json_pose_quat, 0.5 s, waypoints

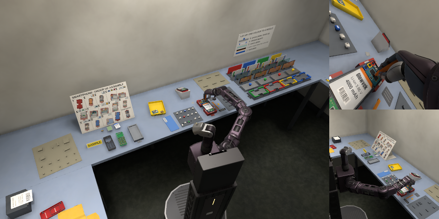R 629 -271 889, 16 3 -99, 84 52 15, 0, tips 14 35 103, 21 48 107, 5 45 105, -9 36 47, -18 35 43. Base. Camera -699 486 2276, 67 -20 -72, -28 -96 1
{"arm": {"position": [0.629, -0.271, 0.889], "rotation": [0.063, 0.485, 0.871, 0.054], "gripper": 0.000, "thumb": [0.014, 0.035, 0.103], "index": [0.021, 0.048, 0.107], "middle": [0.005, 0.045, 0.105], "ring": [-0.009, 0.036, 0.047], "little": [-0.018, 0.035, 0.043]}, "base": [0.000, 0.000, 0.000]}

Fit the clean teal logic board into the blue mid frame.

{"arm": {"position": [0.629, -0.273, 0.887], "thumb": [0.014, 0.047, 0.098], "index": [0.019, 0.040, 0.104], "middle": [0.005, 0.040, 0.103], "ring": [-0.008, 0.036, 0.047]}}
